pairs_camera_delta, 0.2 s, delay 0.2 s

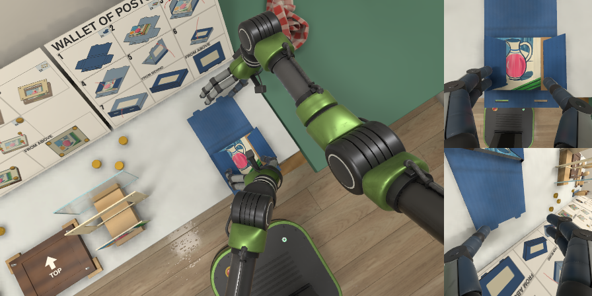R -5 -146 910, -58 53 62, -61 21 -76, 95, tips 0 -57 146, 12 55 147, -12 56 147. L 71 53 914, -25 -21 95, 89 -43 14, 86, tips 0 52 146, 12 -50 147, -12 -52 147. Base. Camera 944, 0 -19 -98

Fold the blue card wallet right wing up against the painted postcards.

R: position x=-11 y=-12 z=+27 rotation rx=+3.4 ry=-1.7 rz=+0.7 grip=+1 thumb thumb_x=+0 thumb_y=+0 thumb_z=+0 index index_x=+0 index_y=+0 index_z=+0 middle middle_x=+0 middle_y=+0 middle_z=+0 | L: position x=-1 y=+1 z=+3 rotation rx=+0.0 ry=+0.2 rz=+0.0 grip=-3 thumb thumb_x=+0 thumb_y=-3 thumb_z=+0 index index_x=+0 index_y=+3 index_z=+0 middle middle_x=+0 middle_y=+3 middle_z=+0 | base forward=+0 left=+0 turn_left=+0.0
